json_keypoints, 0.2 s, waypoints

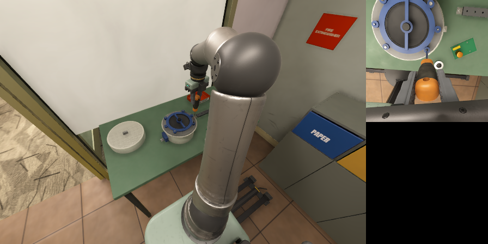R 447 -227 296, 0 0 -100, 16 -99 0, 31. Base. Camera 1 110 723, 59 -34 -73, -50 -86 0
{"arm": {"points": [447.1, -226.5, 415.5, 443.1, -201.5, 295.5, 451.4, -251.7, 295.5]}, "base": [0.0, 0.0, 0.000]}

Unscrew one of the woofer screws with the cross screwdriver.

{"arm": {"points": [447.4, -227.9, 412.5, 434.8, -211.8, 292.5, 460.4, -244.1, 292.6]}}
